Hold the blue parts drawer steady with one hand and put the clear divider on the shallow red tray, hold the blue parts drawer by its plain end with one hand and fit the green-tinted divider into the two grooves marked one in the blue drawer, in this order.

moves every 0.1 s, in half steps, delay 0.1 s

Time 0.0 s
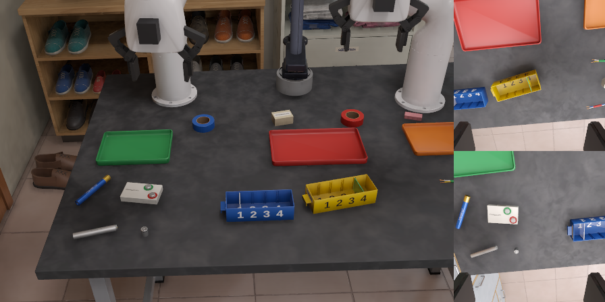C537 R468615459500600500599500490089e417556552 L566609470500600500599500490089e637544550

hold
R502504499 L498504499502496501500
R505508496500500500493 L494512493503492503500
R512516492 L490524486508482506500
R520522490500498500486 L484536480511474509496
R527534486 L476548474515464515500
R532542483500496500484 L469556471517458516497
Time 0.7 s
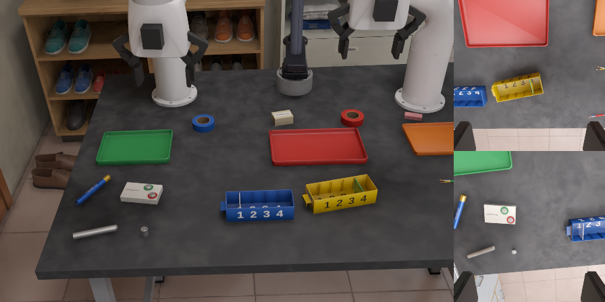C537 R470618457500600500600500490082e419555551 L564613467496600504600504500086e634544547

R538548479 L468560467518454518500
R543552477498496501486 L467562466518454518500
R545556475 L469560465518452520500
R547558474499496498485e530494458 L469562465520452519496
R547558474499496498500e529498455 L467560466518452520500
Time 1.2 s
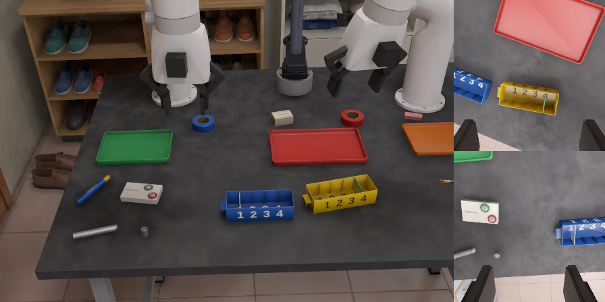C537 R479629452499600500600501493057e426553543 L557627460479597515592514537083e625543539

R545558475499496498486 L467562466518454518497
R547556474 L467560464518452518500
R547556474498498499487 L467562464518452520500
R547556474498496499500 L469560463518452520500
R545558477498496499489 L469562465518454520497
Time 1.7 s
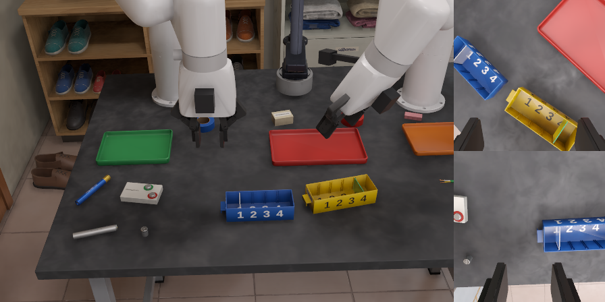C537 R490643446500600501600500495036e433553531 L548642451459590518567517572077e616544529

R539558477498496499500 L467562466518454518500
R536558481498496501493 L466560466518452518500
R531556483 L465560470518452518500
R525556487498498499500 L463560473518452520500
R518554489498498499500 L461558480516454518500
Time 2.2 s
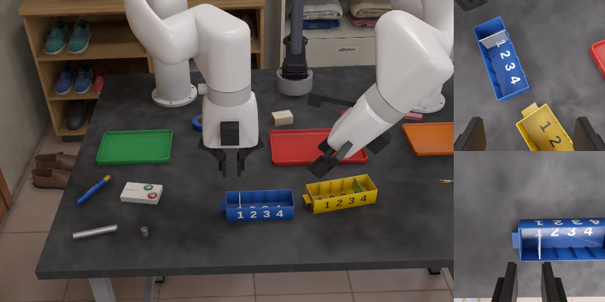C537 R500657441499600501600501499021e436559518 L541656443441580511533511594074e607548518

R511548495 L465552485515458517497
R510534497500496500500 L470540490510468514497
R501526498500498500500 L478532496508478508497
R500516500 L485514498504486505500
R500508500 L494506500
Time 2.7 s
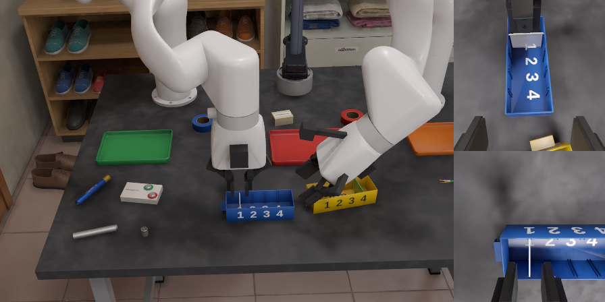C537 R502667440500600500600500501021e436564511 L533668440430572501502501600071e600553511

hold
hold
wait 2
L498500501
R500504500 L492508502
R501510502500500500497 L484516502500500500494
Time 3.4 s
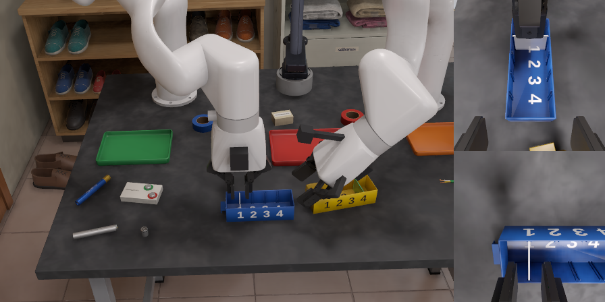C537 R502668440500600500600500501021e436564511 L532669440430571499499500600071e600554511

R501518502 L478528502
R501524502500500500495e505504495 L475532499500500500489
R501526502 L479532500
R499524502 L482524501500500500479
R500520500 L491514498
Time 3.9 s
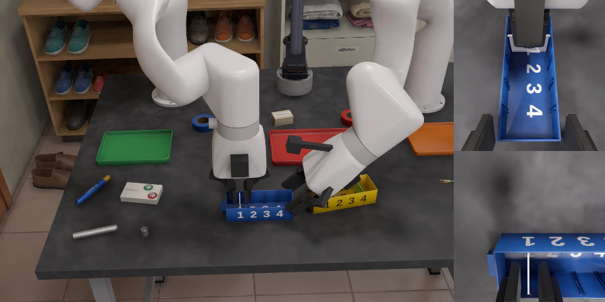C537 R503673440500600500600500501016e437566510 L527675440429571500499500600059e596557507

R500516500
R502510499 L500502500
R499502498500500500497
hold
R500498500500500500485
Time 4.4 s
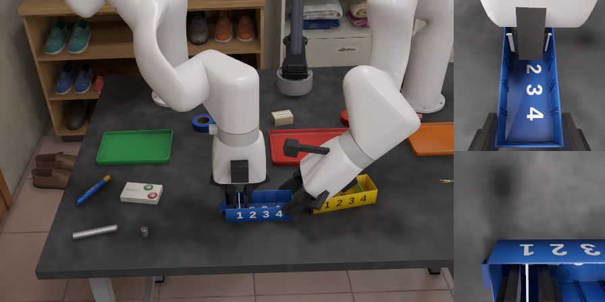C537 R502676440500600500600500501016e437567508 L526676440430571500499500600051e594558506

hold
hold
hold
hold
hold
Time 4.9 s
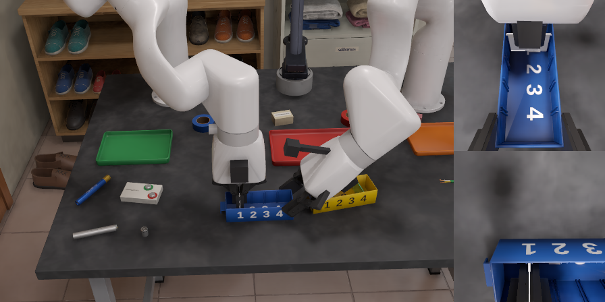C537 R502676440500600500600500501001e437567508 L527676440430571500499500600051e595558506

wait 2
R500488500
R500474500
R500460500
R501454502 L498502501
R499444502499500498500
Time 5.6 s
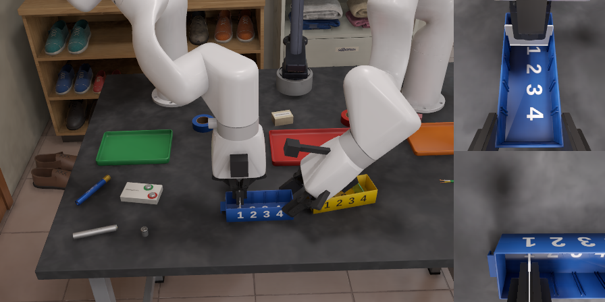C537 R502672440500600500600500501000e436565510 L527676440430571500499500600051e595558506

R499438513503498495500e495474535
R517448537504492486500
R545464564506488477500
R568484585508484471500
R577494590508484469500
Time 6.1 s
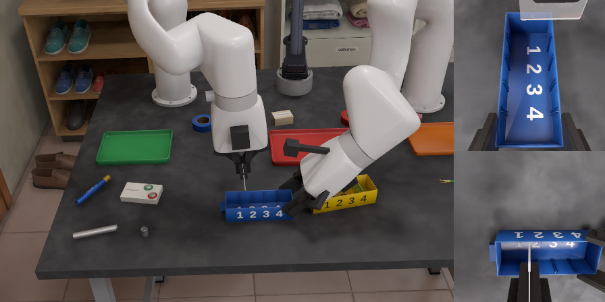C537 R506659446508600501600492505000e433560518 L527676440430571500499500600051e594558506

R580500592510484468500
R582502593510482468500
R580502592510482468500
R580502592509482466500e471532485
R580500592507484467500e478532479
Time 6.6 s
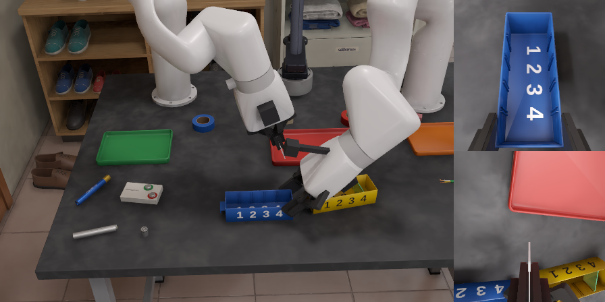C537 R525659468532594511593467517000e425565519 L527676440430571500499500600051e594558506

R580502592507484467500e482538472
R576510587507484467500e487546462
R568522579509482466500e493556452
R549544557507484467500
R531560537506486471500
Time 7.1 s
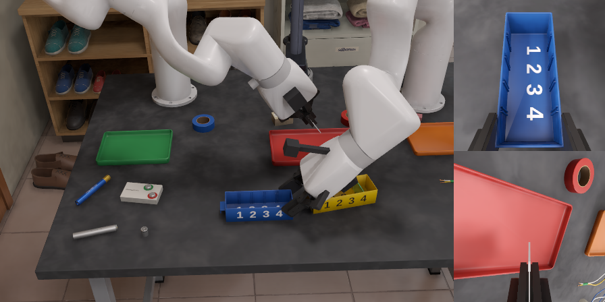C537 R544660489553582522577442527000e421574511 L527676440430571500499500600051e594558506

R513562517504490478500
R504546507504492486500
R499526498502496493500
R499510498
hold
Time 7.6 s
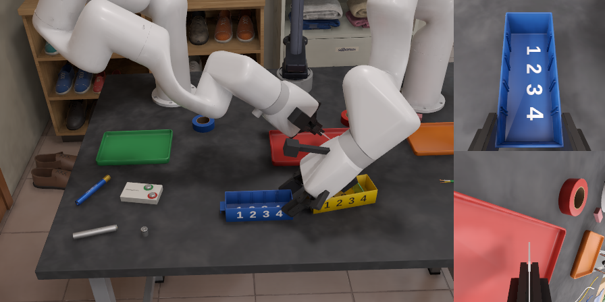C537 R548671494564571531564429530000e419588502 L527676440430571500499500600051e594558507

hold
hold
R500512500
R500522500
R500530500
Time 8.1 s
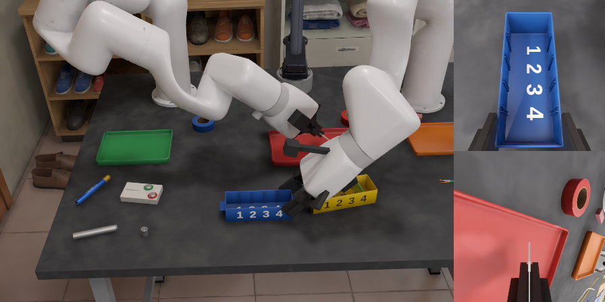C537 R548673494564571531564429531000e420588502 L527676440430571500499500600051e594558506

R499528498500502500510
R500520500
R501508502500500500505
R498500499
R493498498
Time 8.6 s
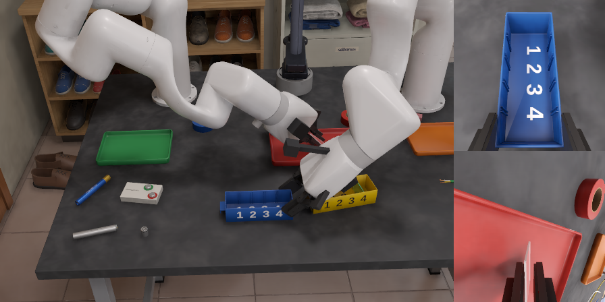C537 R548677494564571531564429530012e421590500 L527676440430571500499500600051e594558506

R490498494
R488498495
R486498494
R485496492
R485496492
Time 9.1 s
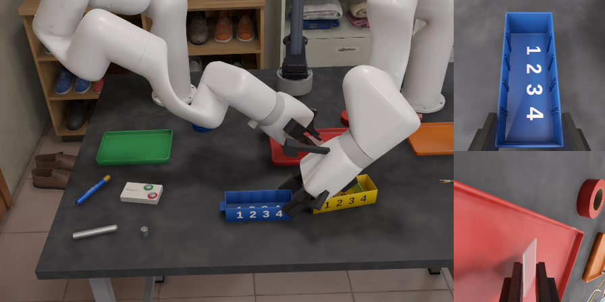C537 R545677493564571531564429530011e419591502 L527676440430571500499500600051e594558506

R488494493
R491496496
hold
hold
R499500498
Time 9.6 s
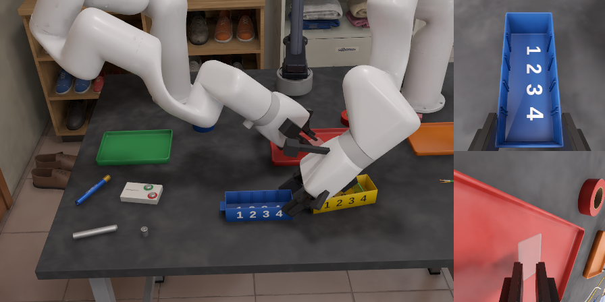C537 R543676492564571531564429530011e416591503 L527676440430571500499500600051e594558506

hold
R499498498498500501500 L500502500498500501521
R500492500498502501500
R500484500497502503500
R500478500496504507500 L499498498501500502500
R499470498493504510503
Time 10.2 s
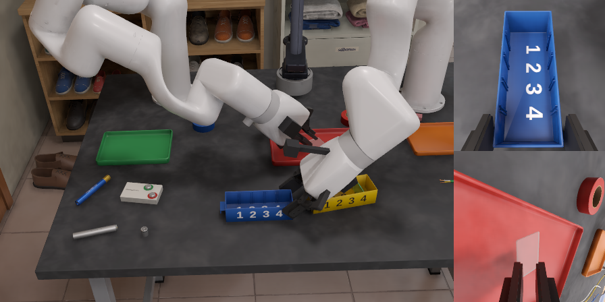C537 R543675491563571529565430530011e416589504 L527677440430571499499500600064e594558506

R501464498491506513500
R503464489489506513504 L504494499
R510464483488508516500 L510482499
R513472473488508518505 L520468498
R519476465486508518500 L529456500
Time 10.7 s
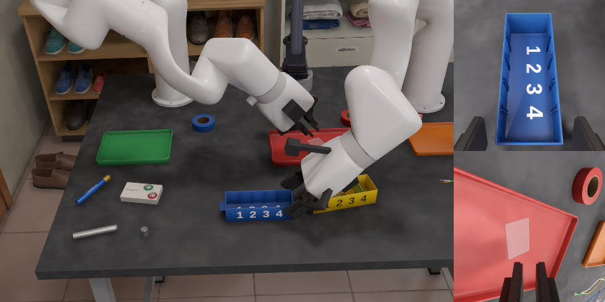C537 R544667489557580520573440532011e421577509 L527675440429571500499500600072e595558507

R522486454486510518500 L541446497
R527492449486508518500 L554434485
R528496446486508518500e575460502 L561438460
R527498442486510518500 L562460433
R530496446484510517500 L556482411e496518464
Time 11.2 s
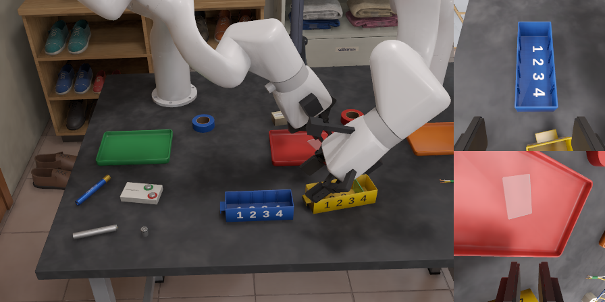C537 R549664479545589508584455532016e436566510 L538662437429570499499501600072e604551513

R528498444486510518503 L554494397
R530496444485508519500 L550498399
R529496442485510519500 L547502408
R528496446484510517500 L536500428
R528496446486510516500e551508488 L523500448
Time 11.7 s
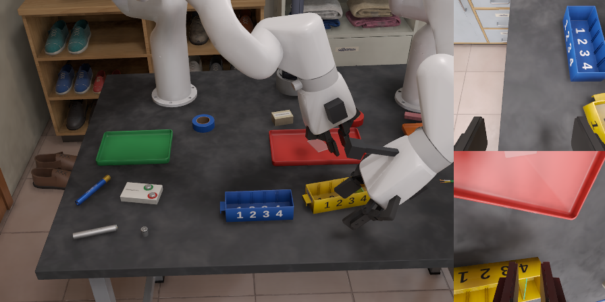C537 R556663465531595495591472529019e453561509 L550660415429571500499500600072e603558502

R527498447486508518500e539524475 L514500469
R525502449486508518500e525546456 L506500486
R523508456486508518500e509564443
R518514468488508516500e499576438
R510520476489508513500e496580443
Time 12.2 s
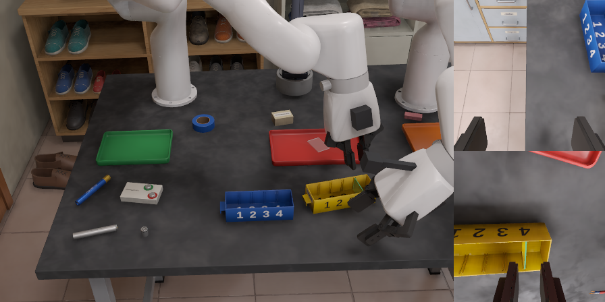C537 R563663453516597483596489525019e461569501 L553660407429571500499500600072e603561497

R506522484491506511500e495574454
R502520491492506508500e497562466
R501516496494504508500e499546475
R499510498e500530485
hold
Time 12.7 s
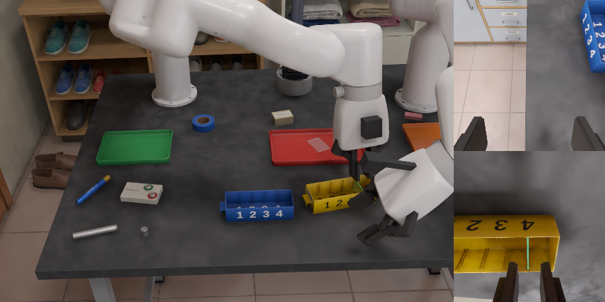C537 R564668449506597476598499520019e460585491 L553660407429571499499500600072e603561497

hold
hold
R501502502
hold
hold
R500510500
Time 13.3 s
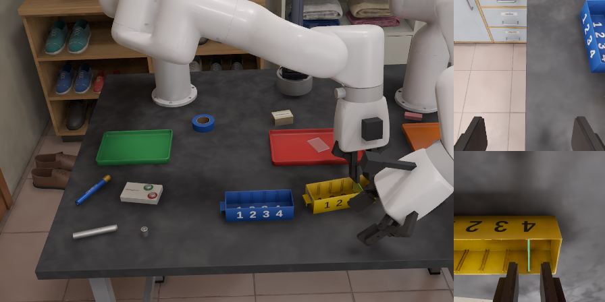C537 R564668449505597475598500520019e460587490 L553660407429570499499500600072e603561497

R499520502500500500497e498514494
R499532502e497524490
R498532501e497530488
R500530500498500501497e497528490
R500526500e498524492
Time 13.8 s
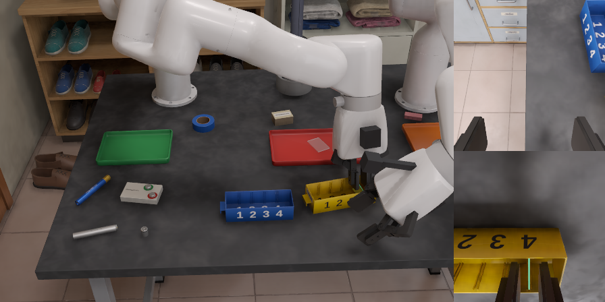C537 R564674449505597475598500520015e460590489 L553660407429571499499500600072e603561497

R500516500
R500506500
hold
R500500500500500500487
hold
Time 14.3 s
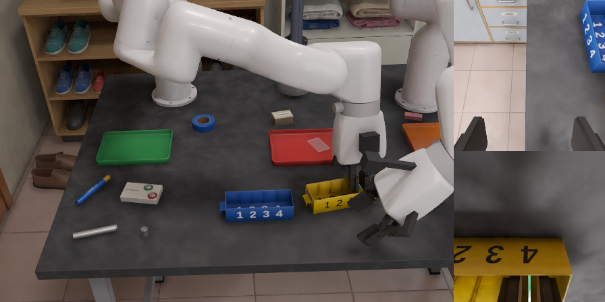C537 R564677449505596474598500520013e459594488 L553660407429571499499500600072e603561497

R500500500
hold
hold
hold
hold
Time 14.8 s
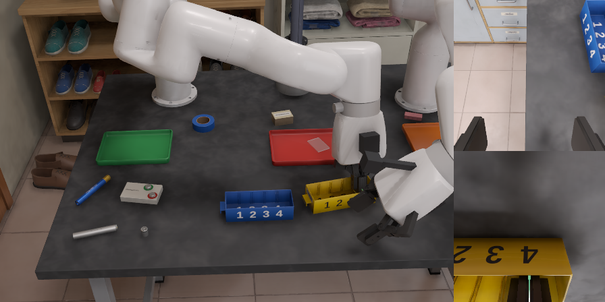C537 R564677449505596474598500520000e459594488 L553660407429570499499500600072e603561497

hold
R500488500
R500476500
R502462499
R500458500
R498452499
R489450497
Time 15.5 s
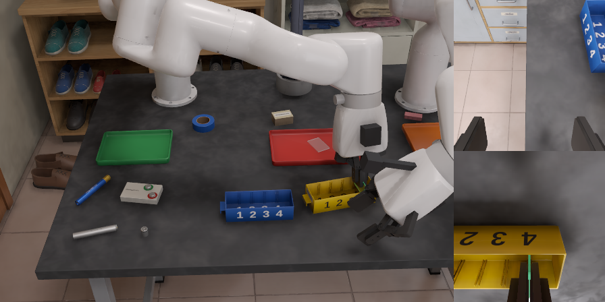C537 R564671449505596474598500520000e459591489 L553660407429570500499500600072e603561497

R461460494502504499500
R432468488500506500500
R404484483500510500500
R398496483500508500500 L501500502
R394502484502510499500 L495500512
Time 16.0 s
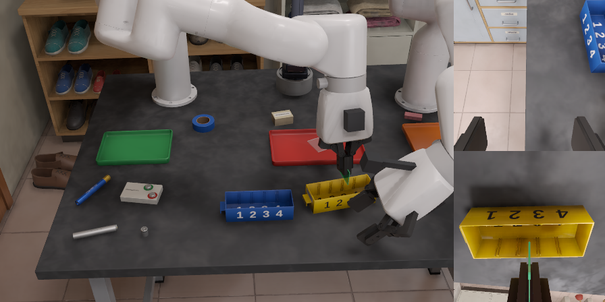C537 R552662448505596474599500517000e448585492 L553660407429570500499500600072e603561497

R391504483502510501500e417496530 L488500524
R391500483501510502500 L474500547
R393502482501510502500 L467500566
R395502482500510500500 L460500586
R393504482500510500500 L454500596
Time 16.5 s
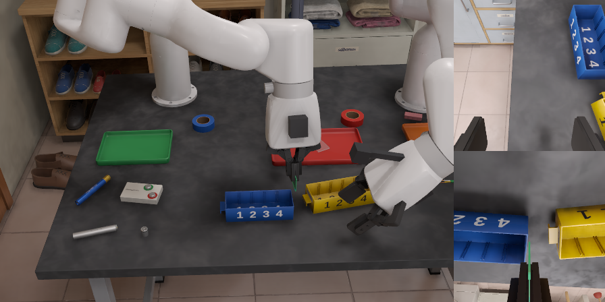C537 R527662444502596473600500509000e429583500 L550660415429570500499500600072e603557502

R398506483500508500500e434504546 L447504600
R409506486500508500500e443506541 L447510594499498498500
R433516490 L448526573
R459524495 L450540550
R483524499501502502500 L463544523
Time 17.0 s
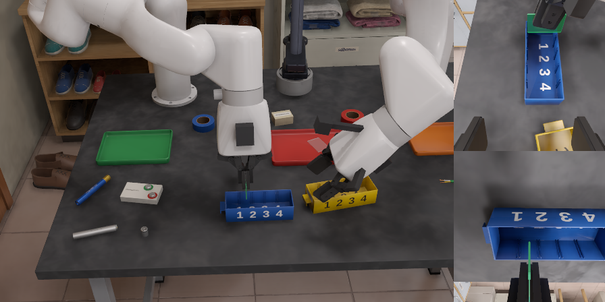C537 R504664440501596473600500502000e414583510 L538662437429571499499501600072e604551513

R493514498 L472532510
R499506498 L485516500
hold
hold
hold
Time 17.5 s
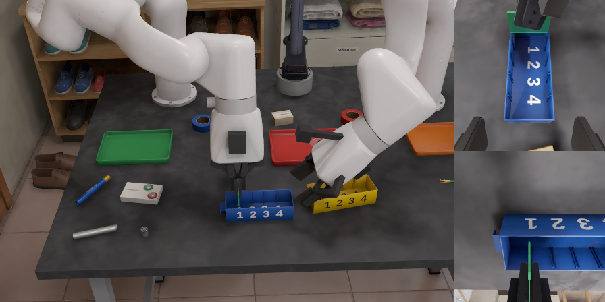C537 R502667440500596473600500501000e413584510 L532669440429571499499500600072e600554511

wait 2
L494508500
L487518499500500500493
L480530502
L477532500500500500488
L479532500
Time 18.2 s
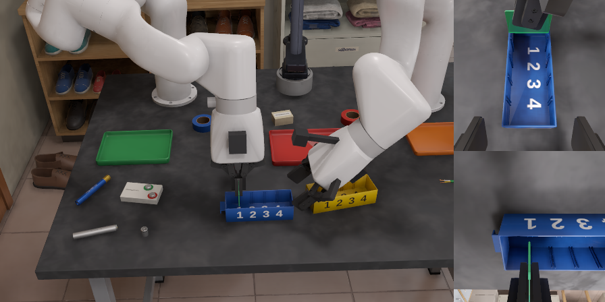C537 R502667440500596473600500501000e413584510 L530671440429571499499500600071e598555509

L483524499e478516489
L492514500
hold
L499500498
L500500500500500500482
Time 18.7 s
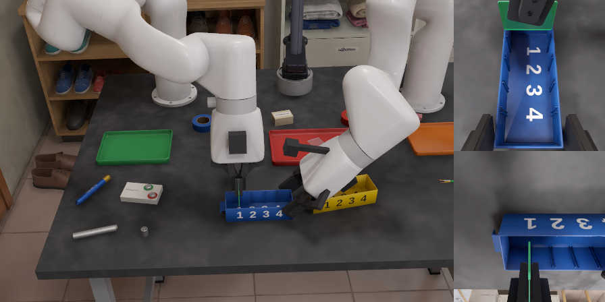C537 R502667440500596473600500501000e413584510 L526676440429571499499500600060e594558507

hold
hold
hold
hold
hold
hold
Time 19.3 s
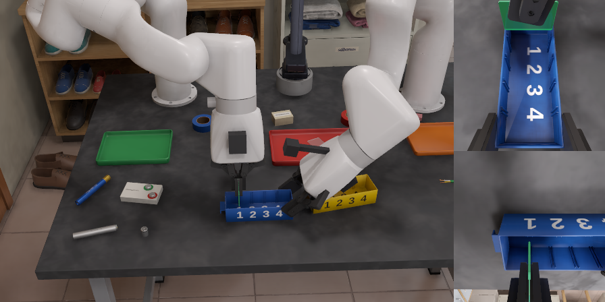C537 R502667440500596473600500501000e413584510 L526676440429571499499500600051e594558507

hold
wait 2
R501502502502500499500
R501506502504500499500
R500508500
R500510500
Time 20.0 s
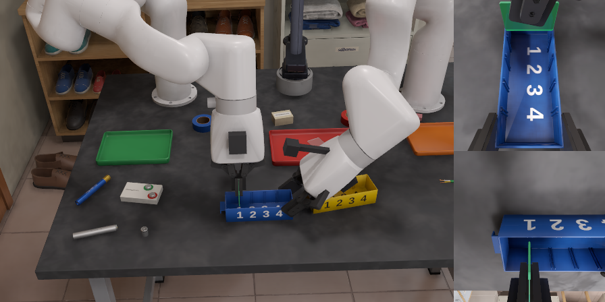C537 R502667440500597474600500501000e413584510 L526676440429571499499500600051e594558507

R502510499
R502512499
hold
hold
hold
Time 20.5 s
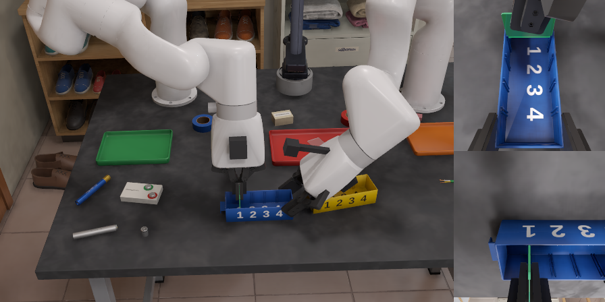C537 R502670440500597475600500501000e414585509 L527676440429571499499500600051e594558507

R498508501
R498516501
R499522502
R500520500
R502520499
R502522499
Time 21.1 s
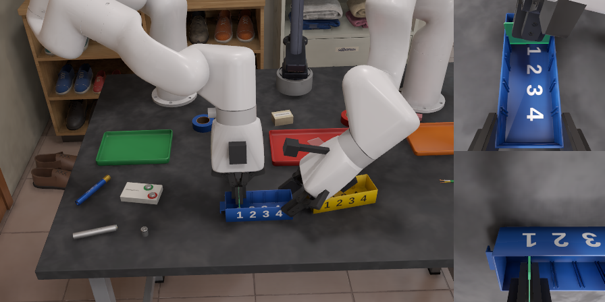C537 R502673440500597475600500501000e414586508 L526676440429571499499500600051e594558507

R500518500
R500514500
hold
hold
hold
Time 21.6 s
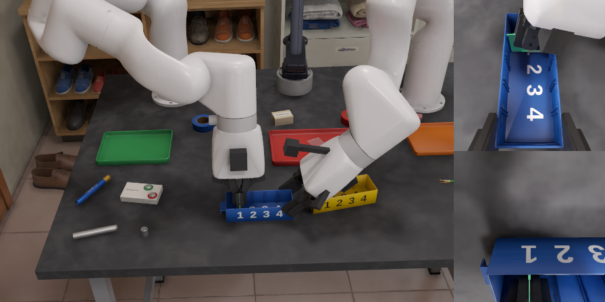C537 R502677440500597475600500501000e414587507 L527676440429571499499500600051e594558507

R498504501502500499510
R498504501502500499508
hold
hold
hold
hold
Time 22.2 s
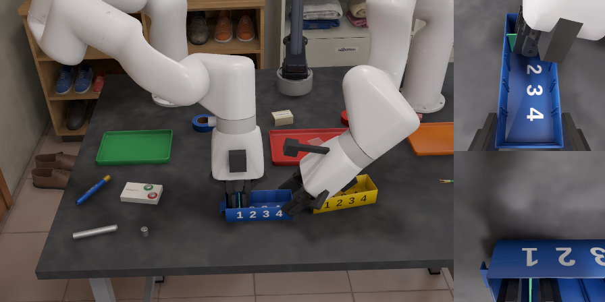C537 R502677440501597475600500501014e414588507 L526676440429571499499500600051e594558507

R500496500 L500500500500500500521
R500488500
R500476500
R500466500
R500460500500500500503
R498456501500500500503
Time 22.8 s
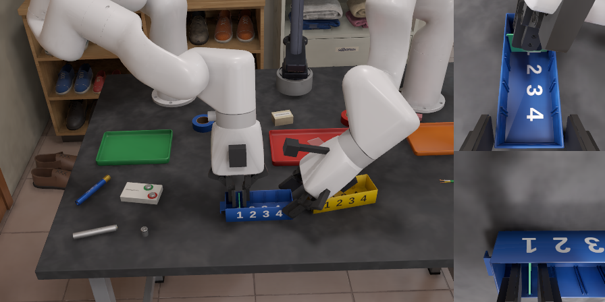C537 R502673440501597475600500501014e414586508 L526676440429571499499500600066e594558507

R492452500500500500513e490488517 L504494499
R481446499e486488523 L510484499
R473440499500500500530e480486531 L518474499
R462436498 L525466499
R458442499500500500531 L532458501
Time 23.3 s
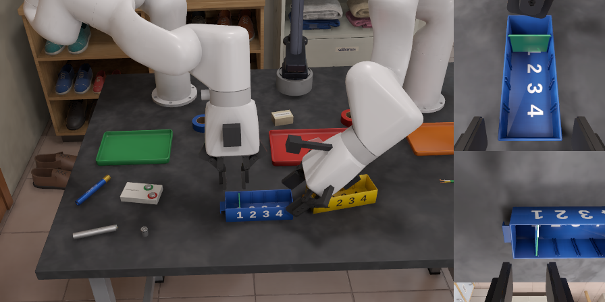C537 R499661440501597475600499501033e411583513 L528674440429571499499500600072e595557508

R458452499 L537442500
R467468501502500501520 L544432500
R475474499 L548428501
R485486498 L544436502
R491494498500500500500 L534452501
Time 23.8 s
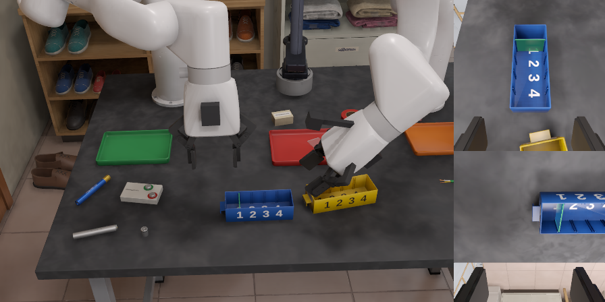C537 R490650440501597475600500501070e407580521 L537660440429571499499501600072e605550516

L519472501
hold
L504496499
hold
hold
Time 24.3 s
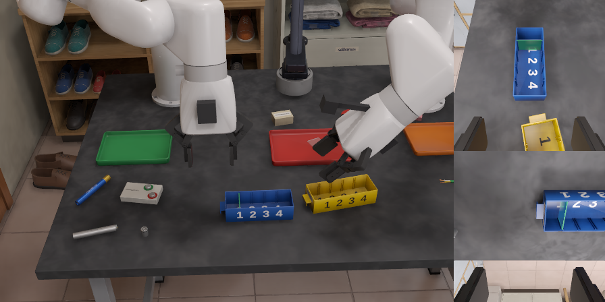C537 R489650440501597475600499501070e406580522 L542653440430571499499500600072e610547520

hold
hold
hold
hold
hold
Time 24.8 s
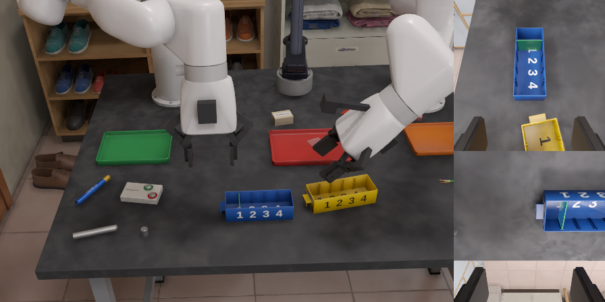C537 R489650440501597475600500501070e406580522 L542653440429571499499500600072e610547520

hold
